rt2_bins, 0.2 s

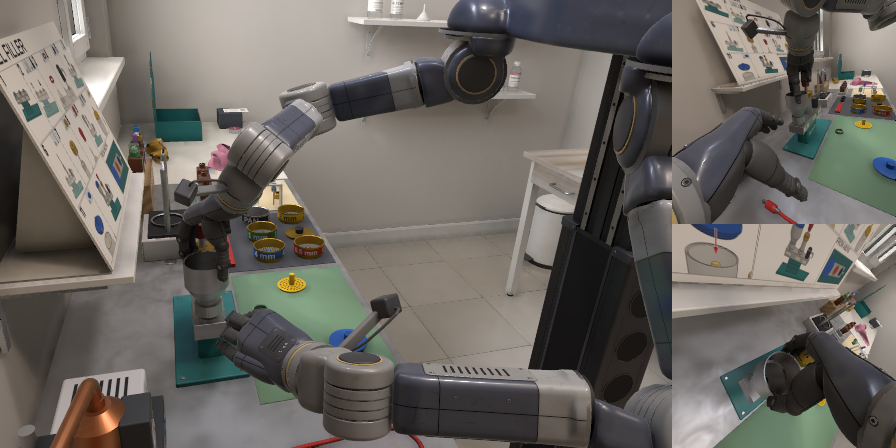R 547 -154 206, 1 0 -100, 53 -85 0, 64, tips 14 8 124, 24 87 125, 6 87 125, -10 43 56, -22 42 51. L 471 45 175, -13 -66 -74, -67 61 -42, 96, tips 15 12 123, 21 -106 124, 4 -106 125, -12 -107 122, -28 -104 102. Base. Camera 582 624 619, -28 -87 -40, -96 28 5

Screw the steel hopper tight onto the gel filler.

0 128 128 128 128 128 128 103 123 98 134 129 144 129 128 144 131 128 128 128 128 128 128 128 128 128 128 128 128 0 128 128 128 128 128 128 128 128 128 128 128 128 128 128 128 128 128 128
